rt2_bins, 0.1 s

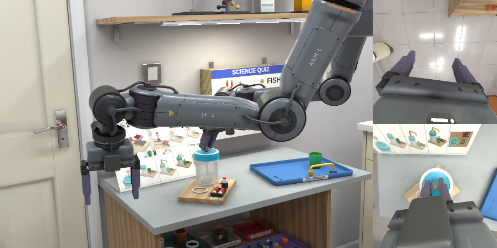R 575 -320 164, 44 -20 -88, -42 -91 0, 22. L 526 394 228, 11 -12 -99, -78 -63 -1, 94. Base. Camera -10 1195 570, 39 -90 -20, -92 -39 -4

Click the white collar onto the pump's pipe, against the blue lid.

0 128 128 127 128 128 128 254 128 128 128 128 128 128 0 128 128 128
